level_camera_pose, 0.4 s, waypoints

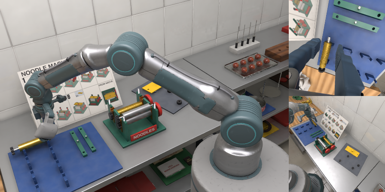R -425 816 954, -8 99 15, 50 17 -85, 45. Base. Camera 928, -3 57 82, 100 5 0
R394704489492599515550517415045 B500500500

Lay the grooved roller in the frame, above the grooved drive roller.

R375712484489598518549521416045
